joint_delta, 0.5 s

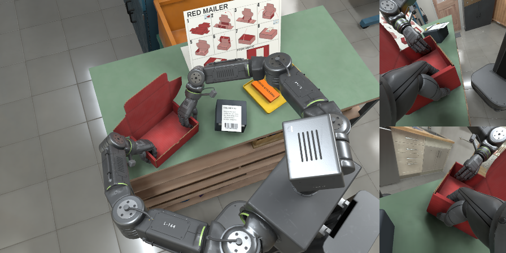R joints 71 34 -93 71 122 -65 -56, 494 -111 36, -35 0 -94, 7 100 -2, 4, tips 13 35 103, 17 51 104, 4 52 104, -10 52 102, -22 53 91. L joints 73 27 -96 59 126 -72 -68, 512 110 34, -34 5 -94, 7 100 3, 5, tips 13 -29 105, 18 -46 104, 4 -47 104, -10 -47 102, -23 -46 92. Torso joints 805. Base. Camera 120 373 1246, 28 -34 -90, -75 -66 2

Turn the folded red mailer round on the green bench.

R500500499505497505504497t506532479i499483493m499494497r500496498l500500500 L500503501504501503501495t503478491i499507497m500502499r500505498l500502499 B498439555
